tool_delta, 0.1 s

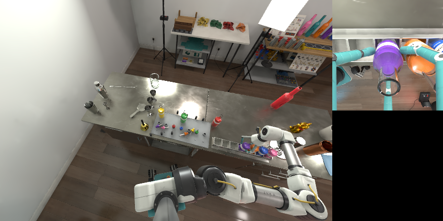R 627 1028 259, 1 100 -2, 70 -2 -71, 55, tips 0 -34 199, 30 16 200, -28 18 200. Base. Camera 1142, -1 87 50, 100 1 0

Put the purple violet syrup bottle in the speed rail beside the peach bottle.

R500501468500500500509t500494500i505504500m494503500 B500500500
